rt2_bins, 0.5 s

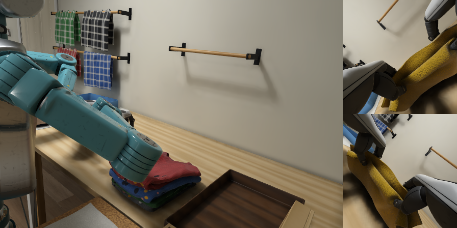R 478 -83 106, 38 18 -91, 82 38 42, 5, tips 17 43 121, 21 63 125, 4 63 125. L 458 76 105, 41 9 -91, -89 -19 -42, 6, tips 17 -42 122, 21 -63 125, 4 -62 124. Base. Camera -33 -836 462, 68 67 -28, 72 -69 8

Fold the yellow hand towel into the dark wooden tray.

0 153 134 165 136 109 122 255 128 128 128 128 128 128 128 128 128 156 135 165 131 110 124 255 128 128 128 128 128 128 128 128 128 128 128 128
